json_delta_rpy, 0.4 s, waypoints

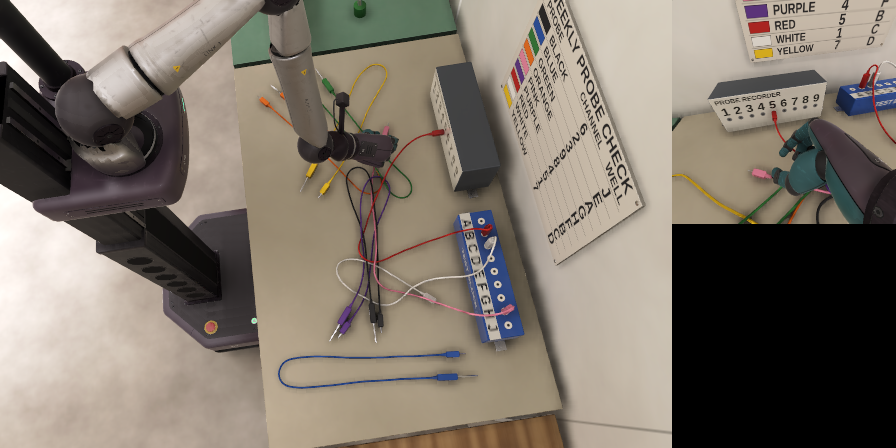R 564 97 77, 28 57 -77, 89 -45 -1, 9, tips 15 30 124, 15 64 125, 6 44 74, -10 41 66, -22 39 59. Base. Camera 422 -490 1168, 0 33 -94, 99 -14 -5

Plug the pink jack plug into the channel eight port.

{"arm": {"position": {"x": -4.5, "y": 5.4, "z": -26.9}, "rotation": {"roll": 1.9, "pitch": -1.0, "yaw": -0.8}, "grip": 0.09, "thumb": {"thumb_x": 0.0, "thumb_y": 0.2, "thumb_z": 0.0}, "index": {"index_x": -0.2, "index_y": 0.7, "index_z": 0.1}, "middle": {"middle_x": -0.1, "middle_y": -0.6, "middle_z": 0.2}, "ring": {"ring_x": -0.1, "ring_y": 0.0, "ring_z": -0.5}, "little": {"little_x": 0.3, "little_y": 0.0, "little_z": -0.5}}}
